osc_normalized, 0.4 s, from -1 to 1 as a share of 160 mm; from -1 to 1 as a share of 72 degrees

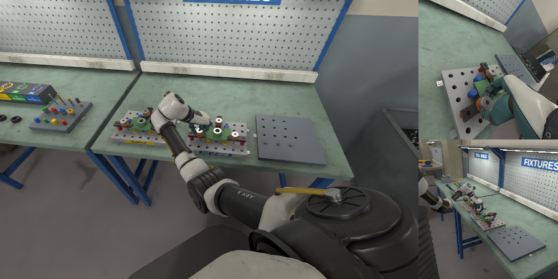R 550 -274 950, 1 0 -100, 0 -100 0, 24, tips 15 26 124, 25 64 125, 7 65 125, -10 43 56, -22 42 51. Base. Head -30 50. Camera 60 -41 1535, 56 -32 -77, -50 -87 0

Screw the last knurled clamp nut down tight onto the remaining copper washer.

[0.008, 0.000, -0.001, 0.004, -0.001, 0.106, 0.35, -0.020, -0.137, 0.026, 0.014, 0.088, 0.019, 0.003, 0.087, 0.025, 0.000, -0.010, 0.002, -0.002, -0.007, -0.001, 0.000, 0.000, 0.000, 0.000, 0.000]
